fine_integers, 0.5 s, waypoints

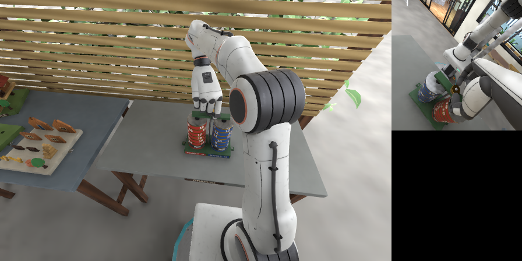R 506 163 267, 0 -1 -100, -94 -33 0, 14, tips 23 42 154, 25 90 156, 9 64 89, -14 61 79, -32 60 72. Base. Camera 18 167 736, 63 8 -77, 12 -99 0
50563,16302,26660,25578,-18157,112,1406,2252,4172,15414,2530,9041,15646,901,6374,8858,-1410,6147,7922,-3154,6001,7170,0,0,0

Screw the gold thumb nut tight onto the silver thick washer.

50523,16286,28019,25666,-18220,116,2681,2346,3283,15458,2336,10023,15597,901,6067,10198,-1399,5856,8593,-3059,5737,7957,1,-1,-1
